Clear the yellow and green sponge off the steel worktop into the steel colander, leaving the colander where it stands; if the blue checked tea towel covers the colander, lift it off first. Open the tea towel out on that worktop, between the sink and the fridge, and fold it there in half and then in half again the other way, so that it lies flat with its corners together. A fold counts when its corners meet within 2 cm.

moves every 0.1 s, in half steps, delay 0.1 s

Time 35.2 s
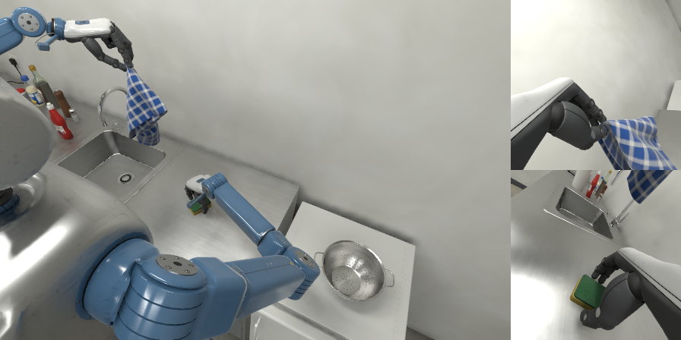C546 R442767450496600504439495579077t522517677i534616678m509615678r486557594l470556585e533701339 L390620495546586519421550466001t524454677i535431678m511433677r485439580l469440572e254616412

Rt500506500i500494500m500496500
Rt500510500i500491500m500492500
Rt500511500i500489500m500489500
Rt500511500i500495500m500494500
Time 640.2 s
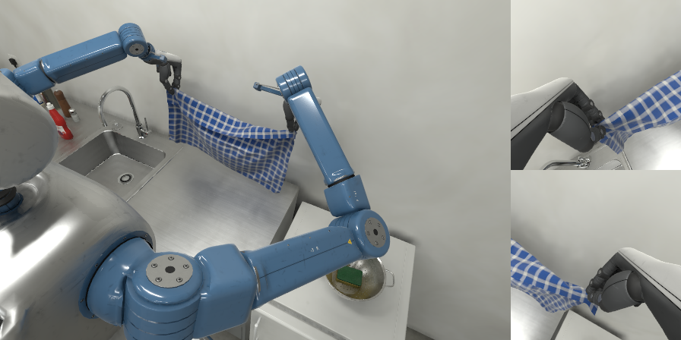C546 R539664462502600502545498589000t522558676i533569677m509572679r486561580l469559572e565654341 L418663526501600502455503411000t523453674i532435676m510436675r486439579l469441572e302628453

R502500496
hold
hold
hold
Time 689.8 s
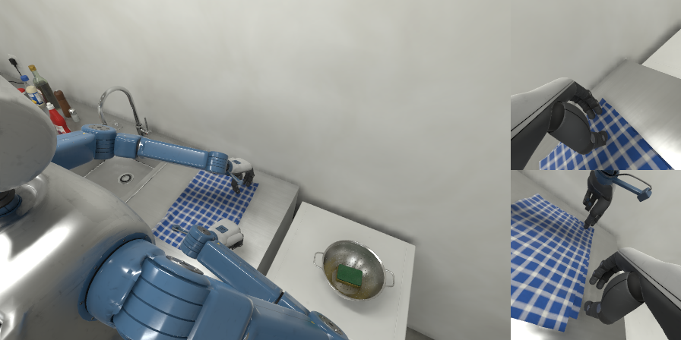C546 R475761393502600502560497580040t521536677i533597678m509597678r486557594l470556585e544705296 L492758472502600502440503420040t521464677i533403678m509403678r486443594l470444585e361675449

hold
hold
hold
R496508498 L498508498
R494518496 L498518498
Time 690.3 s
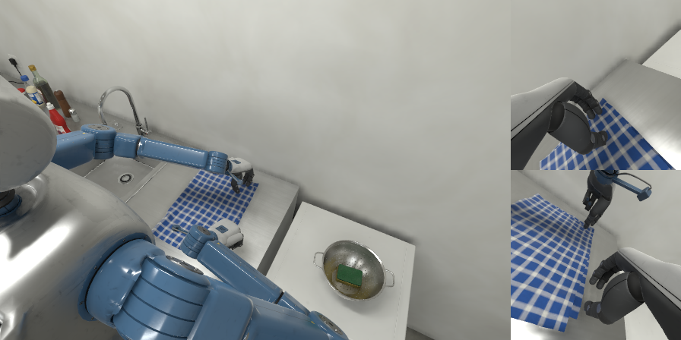C546 R475761393502600502560497580040t521536677i533597678m509597678r486557594l470556585e544705296 L491758472502600502440503420040t521464677i533403678m509403678r486443594l470444585e361675449

R494524496 L498522498
R494522496 L498522500
R494522496e496502504 L498524498
R494522498 L498524496
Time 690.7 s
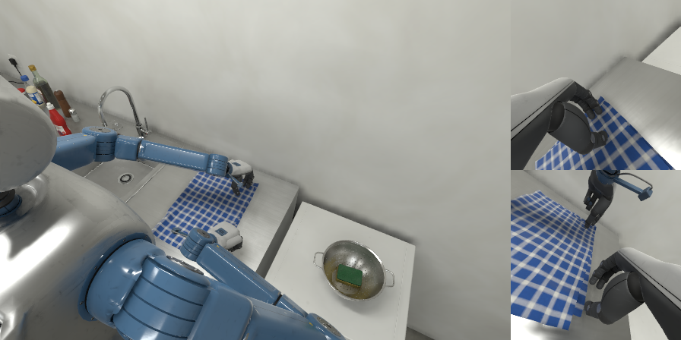C546 R474766392502600502560497580040t521536677i533597678m509597678r486557594l470556585e543707295 L491762472501600502440503420040t521464677i533403678m509403678r486443594l470444585e361677448

R494522498 L498520498
R494518496 L498518500
R496510498 L498510504
R498510498 L498504508
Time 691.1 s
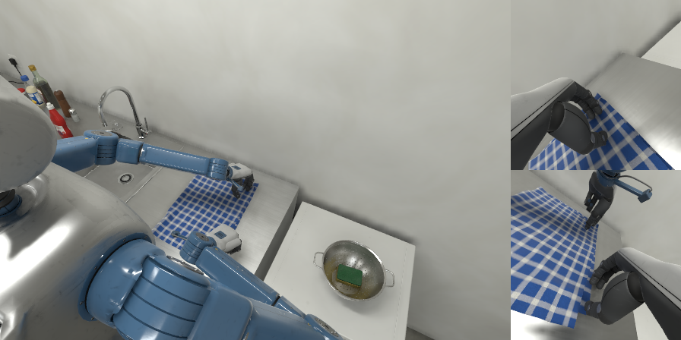C546 R473770392501600502560497580039t520537676i533597678m509597678r486557594l470556585e542707295 L492768472501600502440502420040t521464676i533403678m509403678r486443594l470444585e362680446

L501500512
Rt502498501 L503500512
Rt502497501 L503500512
Rt503497501 L501500512e508494502
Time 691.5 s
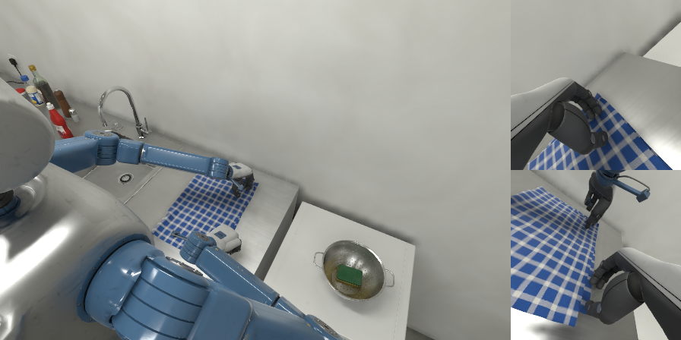C546 R473770392501600502560498580039t520537676i533597678m509597678r486557594l470556585e542707295 L492768474501600502440502420041t522465677i533403678m509403678r486443594l470444585e363680447

L501500512e508494502
Rt503497501 L501500512t499498500e508498502
L500500510e506500500
Rt503496501 L500500510t499497500e506500500
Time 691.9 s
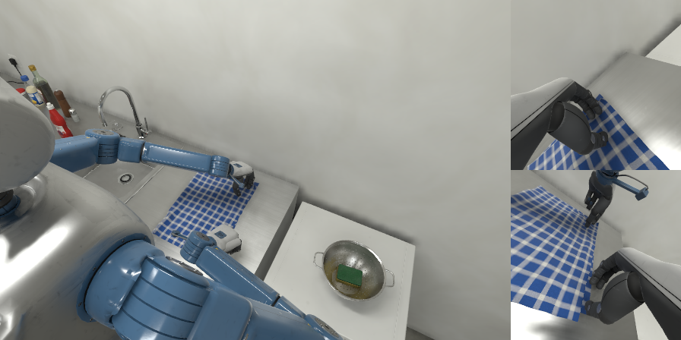C546 R473770392501600502560498580039t520537676i533597678m509597678r486557594l470556585e542707295 L492768477501600502440502420042t522466677i533403678m509403678r486443594l470444585e364678447

L500500508
Rt504496501 Lt499496499
hold
Rt504496501
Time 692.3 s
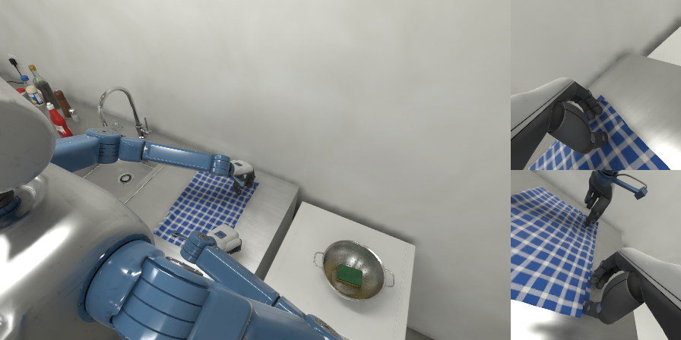C546 R473770392501600502560498580039t520537676i533597678m509597678r486557594l470556585e542707295 L493768478501600502440502420041t521465677i533403678m509403678r486443594l470444585e364678447

Rt504496501 Lt500498500
hold
Lt501501500i500498500m500498500
L500500502t501505500i500495500m500495500
Rt504495502 L500500506t501506500
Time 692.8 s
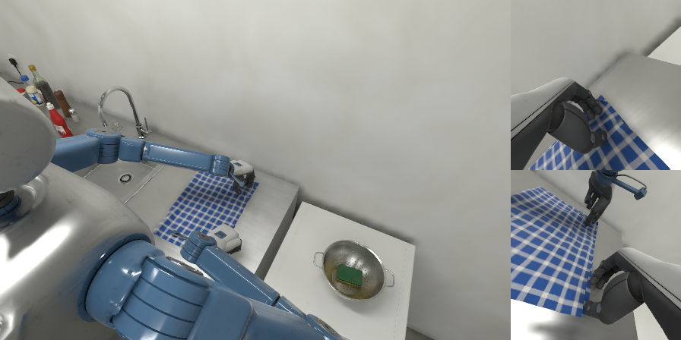C546 R473770392501600502560498580040t521536676i533597678m509597678r486557594l470556585e542707295 L493768478501600502440502420041t521464676i533402678m509402678r486443594l470444585e364678447

L502500508500500500500t501506500
L502500508498500500500t500505500
Rt505495501 L502500508
L500500508
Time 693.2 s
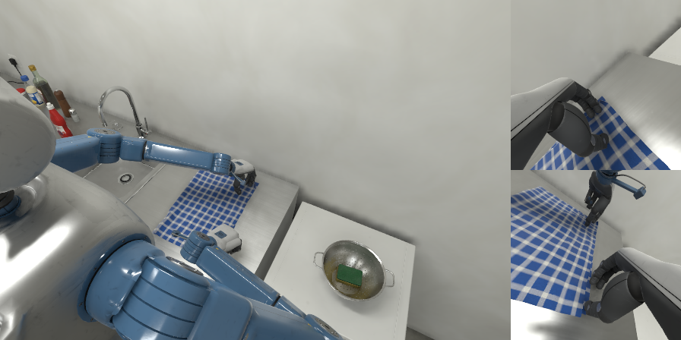C546 R473770392501600502560498580039t521537677i533597678m509597678r486557594l470556585e542707295 L494768480501600501440501420052t522471676i533398678m509398678r486443594l470444585e366678447

L500500508500500500500
Rt504494501 L500500508t500496500i500501500m500501500
L500500506t500490499i500503500m500503499r500499497l500500497
L500500502500500500500t500485498i500504500m500505499r500500496l501500496
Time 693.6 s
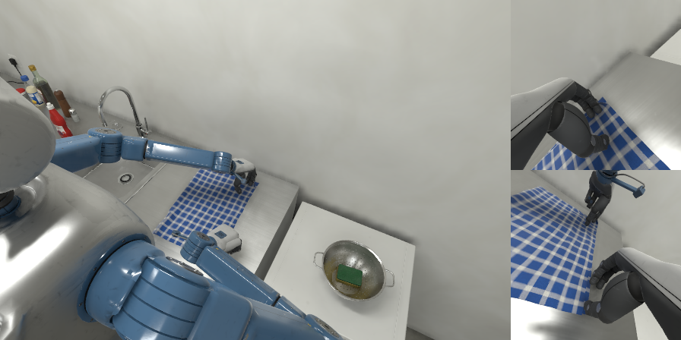C546 R473770392501600502560498580040t522536677i533597678m509597678r486557594l470556585e542707295 L494768481501600501440501420051t522472677i533400678m509399677r486443594l470444585e367677447

L498500500i500504499m500505499r500500496l501499496
Rt503494501 Lt500494499i500503500m500503500r500500496l501499496
Lt500509502i500495501m500495502r500500503l500500503
Li500493501m500494501r500500503l500502504
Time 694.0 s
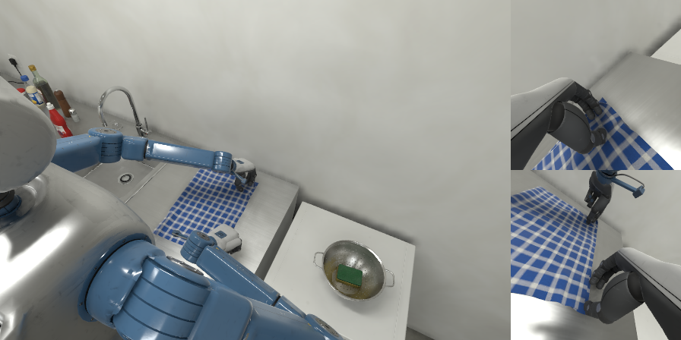C546 R473770392501600502560498580040t522536677i533597678m509597678r486557594l470556585e542707295 L494768482501600501440501420034t522459675i533404677m509404677r486443588l470443579e367677447

Li500492501m500495501
Li501494501r500500502l500500502
Rt502495501 Lt500502500i501495501r500500502
Lt500503500
hold
Lt500501500
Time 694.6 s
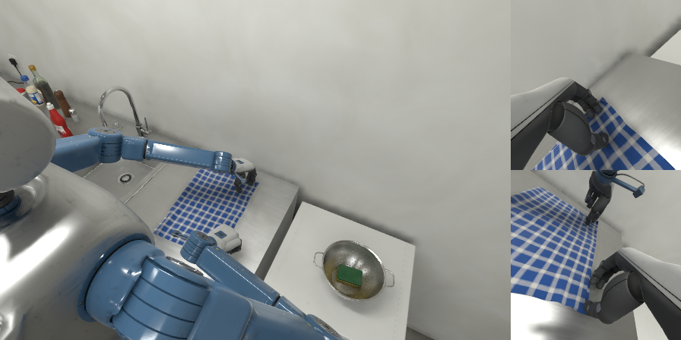C546 R473770392501600502560498580040t522536677i533597678m509597678r486557594l470556585e542707295 L494768482501600501440501420050t522469677i534397678m509398678r486443594l469445585e367677447

Li500497500
R496508496 L498498500
R496496496 L498482500
R498480498 L498464498
R498464500t500496500 L496450498i500501500e499476514
R498454504t498501499i500501500m500501500 L488448495t500502500i500501500m500497500e491474514
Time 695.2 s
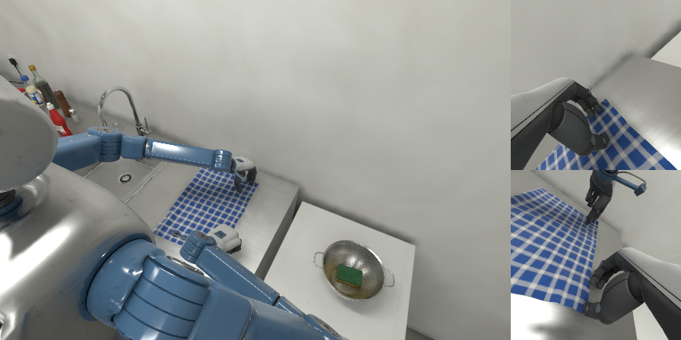C546 R473768392501600502560498580044t524532678i533597678m509597678r486557594l470556585e542707295 L494765482501600501440501420052t522470677i534395678m509398678r486443594l469445585e366676448

R501456514500496498500t498499499i500505500m500505500 L471452489500498500500t500505500i500497500m500494500e477480513
R505460526500494500500t498496500i500508500m500508500 L449464482500494500500t500509500i500493500m500491500e458488510
R510466538500492500500t499492500i500510500m500510500 L429474479500492500500t500511500i500490500m500490500
R512472547500490500500t499490500i500511500m500511500e518478537 L417482476500492500500t500509500i500492500m500492500
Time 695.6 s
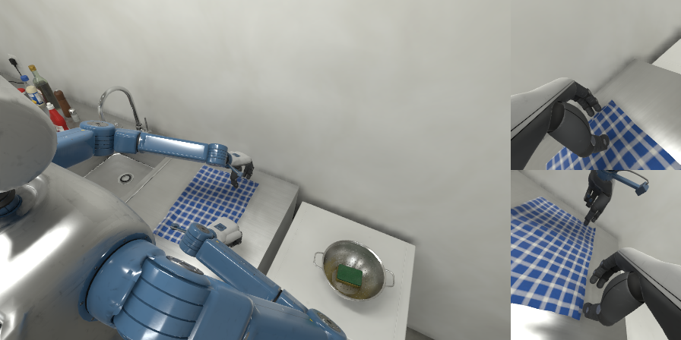C546 R474759395501600502558497581050t522530677i533602679m509602678r486557594l470556585e543706298 L489755480501600501442502419061t521474677i534392678m509392678r486443594l469445585e359672451

R512476551500488500500t500489500i500511500m500511500 L413488474500492502500m500495500
R512478551500488500500 L411488472498490502500
R512480551500488500500 L413488472498490502500
R512482551502490500500 L413488472498492502500e430490495
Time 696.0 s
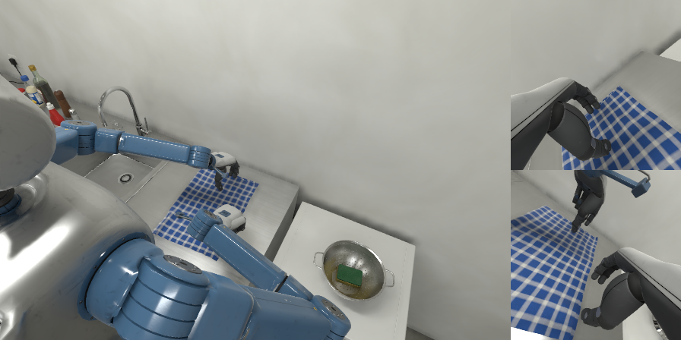C546 R477754406501600502551498586076t521518677i533615679m509615678r486557594l470556585e547702305 L471751475502600502447503415077t521483677i534384678m509384678r486443594l469445585e342672451

R512486549502492500500 L413490472500492502500e430488493
R512494547502494500500 L413494474500492502500e430490491
R512498547 L417502476498494502500e433492487
R510502548 L421506480498496502500e437490487
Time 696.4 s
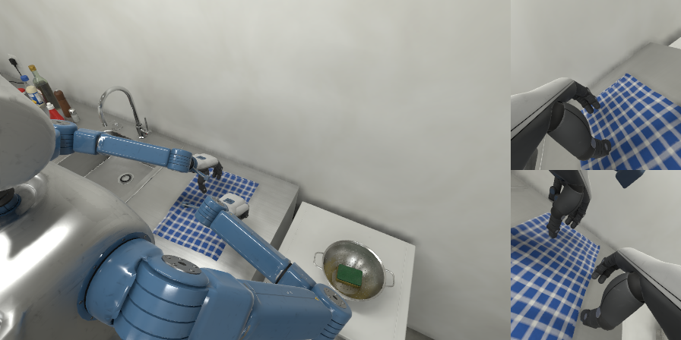C546 R479752418501600502546498589078t521517677i533616679m509616678r486557594l470556585e548699312 L453749469502600503453504412078t521483677i534384678m509384678r486443594l469445585e325670449

R508504546 L427508483e439488485
R508508544 L429512483e443488485
R510506546 L429514485
R508508544 L431516485
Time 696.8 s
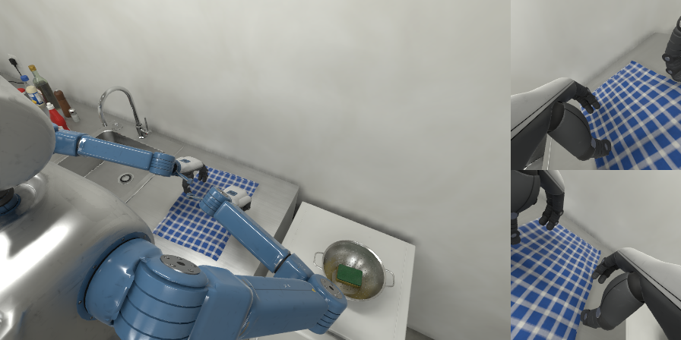C546 R482754429501600502545498589078t521517677i533616679m509616678r486557594l470556585e545699320 L435751465502600503455504411078t521483677i534384678m509384678r486443594l469445585e308667444

R506506536e493496528 L445512489
R507504526 L459510490
R505500514 L480504495
hold
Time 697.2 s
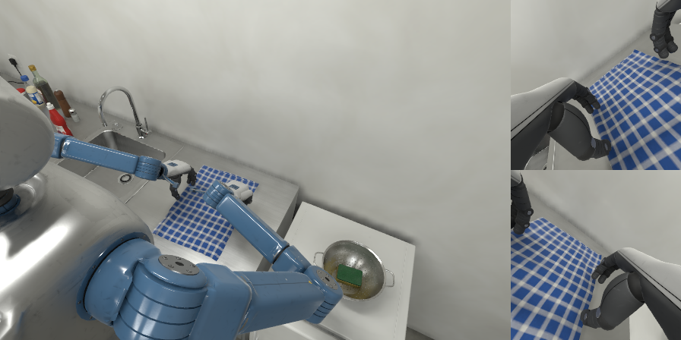C546 R483755437501600502546498589078t521517677i533616679m509616678r486557594l470556585e544698324 L424754463502600503454503411078t521483677i534384678m509384678r486443594l469445585e299666440

hold
hold
hold
hold
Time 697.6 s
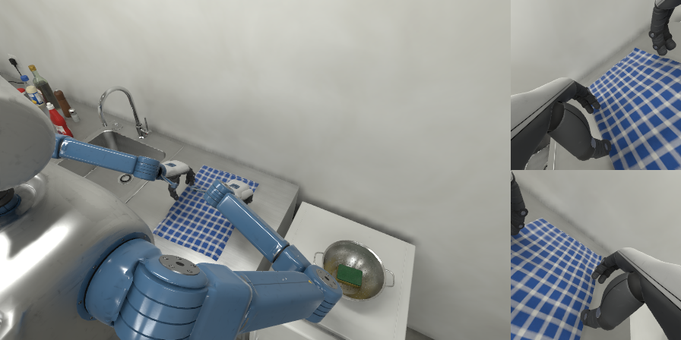C546 R483755437501600502546497589078t521517677i533616679m509616678r486557594l470556585e544698324 L424754463501600503455503411078t521483677i534384678m509384678r486443594l469445585e300666441

hold
L502498496
hold
hold
hold
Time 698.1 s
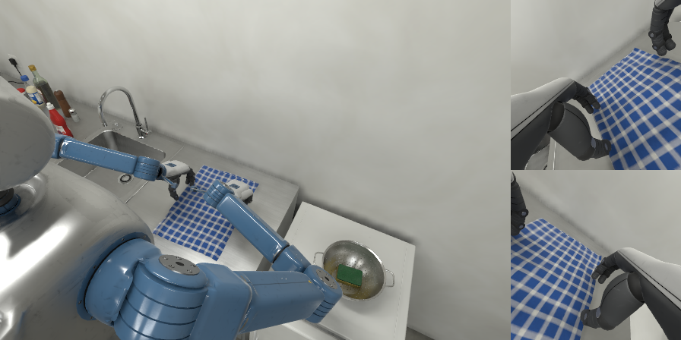C546 R483755437501600503546497589078t521517677i533616679m509616678r486557594l470556585e544698324 L424754463501600502455503411078t521483677i534384678m509384678r486443594l469445585e300666441

R502516500500498500500 L504514504500498500500
R502532504500496500500 L508530510500496500500
R502542504500494500500 L511540512500494500500
R502540504 L509538512e524518503
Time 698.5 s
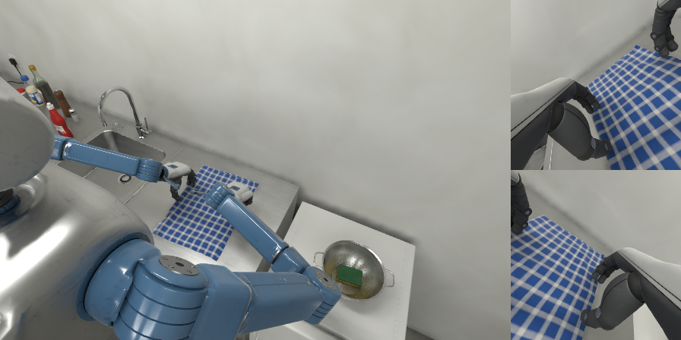C546 R483761438501600502543498590078t521517677i533616679m509616678r486557594l470556585e543699323 L426760465501600502457502410078t521483677i534384678m509384678r486443594l469444585e302669440

R502532502 L506530508e518512503
R502524500 L502522502e512510499
R502520498 L500520496e510512498
R500522496 L500522496e510512498
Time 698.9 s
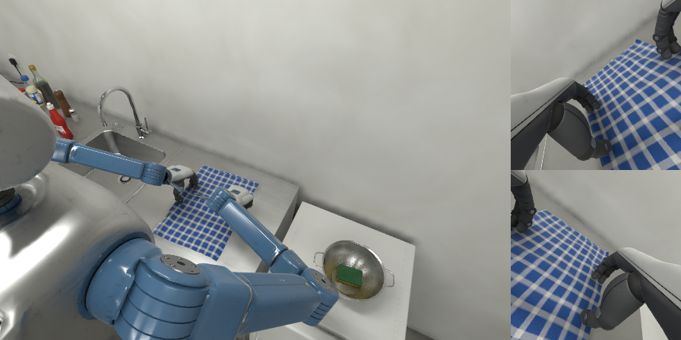C546 R484767439501600502543498590078t521517677i533616679m509616678r486557594l470556585e542701323 L426766467501600502457502410078t521483677i534384678m509384678r486443594l469444585e304671440

R500522496 L500522496
R500518498 L502518498
R502516498 L498518498502498500500
Rt501504500i500499500m500498500 L498518496t501497500i500502500m500502500
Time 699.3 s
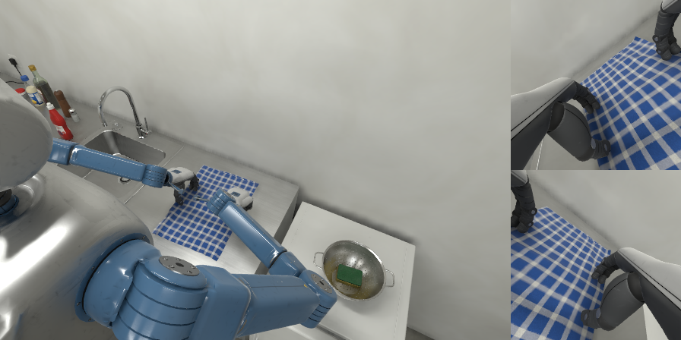C546 R483770439501600502543498590078t521517677i533616679m509616678r486557594l470556585e541701322 L427768466501600502458502409078t520483676i534384678m509384678r486443594l469444585e306672440

R502514496t501507500i500495500m500495500 Lt501494500i500505500m500505500
R500514492 L496518494
R500514490t501506500i500495500m500495500 L494518492i500505500m500505500
R500514492i500494500m500495500 L494518490i500505500m500505500
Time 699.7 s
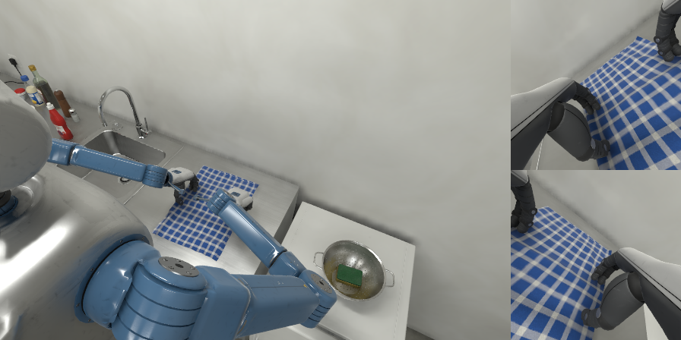C546 R483770438500600501543499591071t520519677i533612679m509612678r486557594l470556585e541701322 L427768466501600502458502409073t519482676i534388678m509388678r486443594l469444585e306672440

R500514492t501504500i500494499m500495500 L494518490t502495501i500505500m500505500
R500514492t501504500i500494499m500495500 L494518490t502495501i500505500m500505500
R500514490t501504501i500494500m500495500 L492518490i500506500m500505501
R500514490t501504500m500495500 L494518490t502496500i500506500m500505500
